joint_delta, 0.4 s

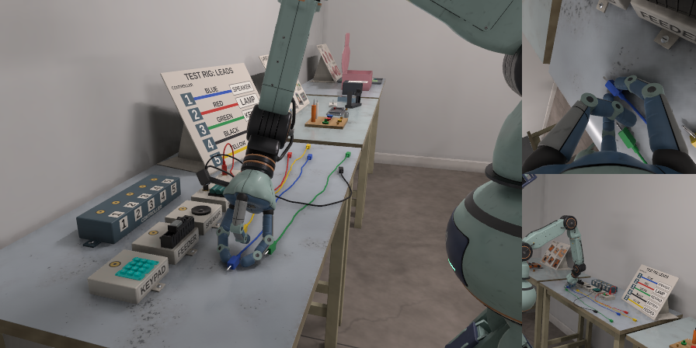R joints 3 45 114 75 45 19, 420 150 19, 2 68 -73, -2 -73 -68, 28, tips 0 28 102, 16 9 146, -17 9 146. Torso joints 284. Base. Camera 191 722 378, 29 -90 -33, -95 -31 0

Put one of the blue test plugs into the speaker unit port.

R502501496495501504504t500500500i501503502m499504502 B500500500
